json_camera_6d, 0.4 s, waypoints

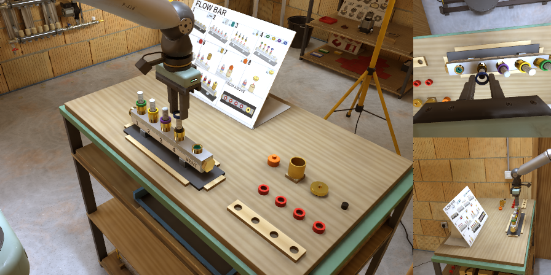R -68 -64 916, -2 80 59, -68 -45 58, 28. Base. Camera 668, 2 -80 -59
{"arm": {"position": [-0.068, -0.064, 0.916], "rotation": [-0.734, 0.393, -0.554, -0.679, -0.447, 0.583], "gripper": 0.028}, "base": [0.000, 0.000, 0.000]}

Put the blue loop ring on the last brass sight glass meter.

{"arm": {"position": [-0.069, -0.045, 0.931], "rotation": [-0.729, 0.395, -0.559, -0.684, -0.442, 0.580], "gripper": 0.000}, "base": [0.000, 0.000, 0.000]}
